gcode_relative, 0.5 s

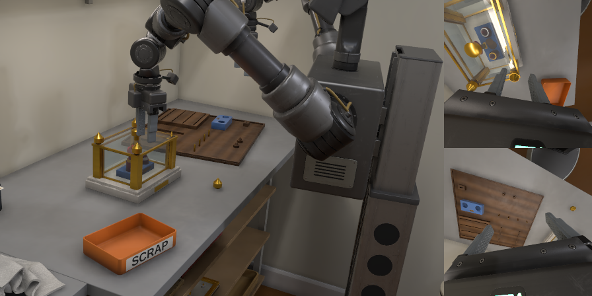R 366 -286 1083, 0 0 -100, -46 89 0, 110. L 506 165 979, 0 -1 -100, -77 63 0, 46. Base. Camera 47 1338 1423, 20 -91 -35, -97 -25 8

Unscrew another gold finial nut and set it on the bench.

T2 G91 G1 X15.9 Y13.0 Z0.2 A0.3 B0.0 C-12.2 S45.9
